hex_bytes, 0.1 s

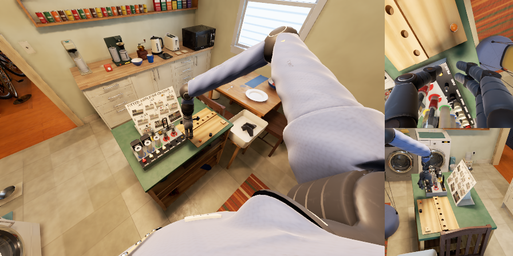R -30 753 590, -2 100 -3, 24 -2 -97, 30, tips 0 -27 176, 15 26 178, -15 25 178. Base. Head -17 49. Camera 1717, 1 76 65, 100 -1 0

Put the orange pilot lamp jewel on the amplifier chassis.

8798248307F1807622CDC800800800800800800800800800800800800800800
